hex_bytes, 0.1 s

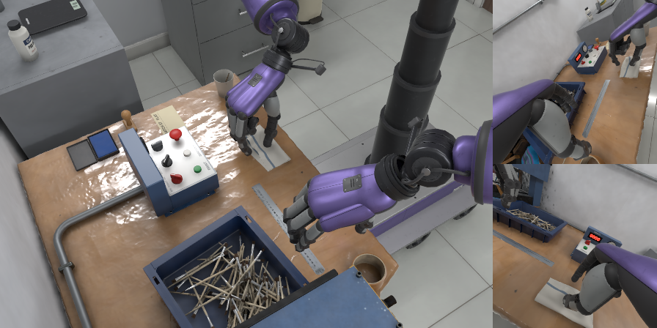R -26 1092 917, 1 97 -26, -84 -13 -53, 26, tips 26 42 218, 26 113 219, 11 76 130, -17 71 116, -38 68 104. L 152 973 564, 0 100 0, 100 0 -9, 112, tips 26 -13 218, 37 -151 219, 7 -151 219, -22 -152 213, -48 -156 191. Camera 1129, -4 79 61, 100 5 0

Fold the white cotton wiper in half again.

8138017B47FE7E4870CE68097D97F7803847800800800800800800800800800800800800800800800800553800800800800800800800800800800800800800800800
